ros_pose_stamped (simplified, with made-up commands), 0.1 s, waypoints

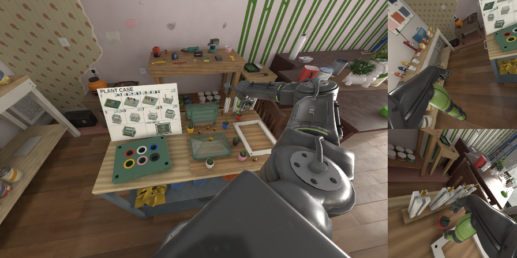R 405 -696 93, 0 1 -100, 13 -99 -1, 52, tips 15 13 124, 24 80 125, 7 80 125, -10 40 66, -22 39 60. L 278 424 345, 0 0 -100, -100 0 0, 96, tips 15 12 123, 21 -106 124, 4 -106 125, -13 -107 122, -28 -104 102. Base. Head -39 48. Camera 82 -50 625, 53 -42 -74, -63 -78 0
right_pose: {position: {x: 0.4046, y: -0.6958, z: 0.0934}, orientation: {x: -0.998, y: -0.065, z: -0.001, w: 0.003}}
right_gripper: {position: 0.0517}
right_thumb: {thumb_x: 0.0151, thumb_y: 0.0135, thumb_z: 0.1242}
right_index: {index_x: 0.0236, index_y: 0.0799, index_z: 0.1255}
right_middle: {middle_x: 0.0067, middle_y: 0.0804, middle_z: 0.1252}
right_ring: {ring_x: -0.0098, ring_y: 0.0403, ring_z: 0.0663}
right_little: {little_x: -0.0215, little_y: 0.0391, little_z: 0.0599}
left_pose: {position: {x: 0.2778, y: 0.4241, z: 0.3450}, orientation: {x: 0.707, y: -0.707, z: 0.000, w: 0.000}}
left_gripper: {position: 0.0960}
left_thumb: {thumb_x: 0.0150, thumb_y: 0.0120, thumb_z: 0.1231}
left_index: {index_x: 0.0211, index_y: -0.1056, index_z: 0.1242}
left_middle: {middle_x: 0.0040, middle_y: -0.1062, middle_z: 0.1253}
left_ring: {ring_x: -0.0126, ring_y: -0.1069, ring_z: 0.1215}
left_little: {little_x: -0.0282, little_y: -0.1044, little_z: 0.1022}
base: {forward: 0.0000, left: 0.0000, turn_left: 0.000}
head: {pan: -0.676, tilt: 0.831}

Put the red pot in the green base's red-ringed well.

right_pose: {position: {x: 0.4026, y: -0.6972, z: 0.0745}, orientation: {x: -0.998, y: -0.065, z: 0.003, w: 0.000}}
right_thumb: {thumb_x: 0.0152, thumb_y: 0.0129, thumb_z: 0.1243}
right_middle: {middle_x: 0.0068, middle_y: 0.0805, middle_z: 0.1252}
right_ring: {ring_x: -0.0099, ring_y: 0.0403, ring_z: 0.0658}
right_little: {little_x: -0.0208, little_y: 0.0391, little_z: 0.0597}
left_pose: {position: {x: 0.2780, y: 0.4241, z: 0.3449}, orientation: {x: 0.707, y: -0.707, z: 0.000, w: 0.000}}
base: {forward: -0.0001, left: -0.0002, turn_left: 0.000}
head: {pan: -0.672, tilt: 0.830}
